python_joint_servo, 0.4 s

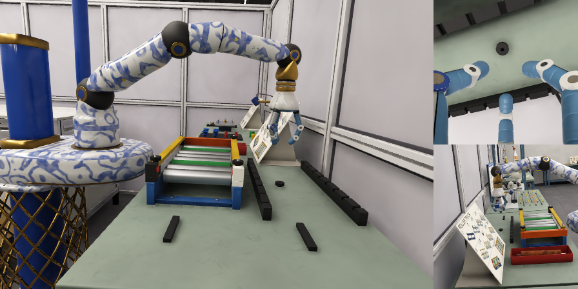R joints 23 58 50 56 -41 81 -26, 662 -16 154, 0 1 -100, 73 68 0, 44, tips 0 -30 147, 26 15 146, -26 15 146. Torso joints 569. Base. Camera 487 -838 286, -3 98 -19, 100 4 4
arm.servo_j([0.401, 1.016, 0.881, 0.973, -0.716, 1.419, -0.454])
arm.gripper.move(0.044)
arm.move_thumb(0.000, -0.030, 0.147)
arm.move_index(0.026, 0.015, 0.146)
arm.move_middle(-0.026, 0.015, 0.146)
torso.move(0.569)
base.move(0.000, 0.000, 0.000)

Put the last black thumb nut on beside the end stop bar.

arm.servo_j([0.420, 1.104, 0.845, 1.032, -0.764, 1.280, -0.576])
